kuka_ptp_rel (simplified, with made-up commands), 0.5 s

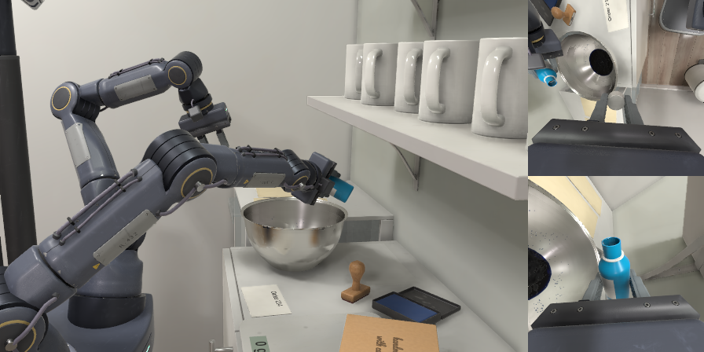R joints -41 66 17 55 7 9 74, 527 405 218, 38 87 -32, 45 13 88, 44. L joints -25 -31 -8 109 -42 92 104, 265 363 283, 30 25 -92, -95 -5 -32, 29. Torso joints 519. Camera 531 -839 526, -13 96 -23, 99 13 1

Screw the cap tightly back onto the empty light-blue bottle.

R: PTP_REL {A1 5.25, A2 -9.99, A3 2.72, A4 17.51, A5 7.71, A6 -8.80, A7 7.31}
R: GRIP(38.5)
L: GRIP(22.8)
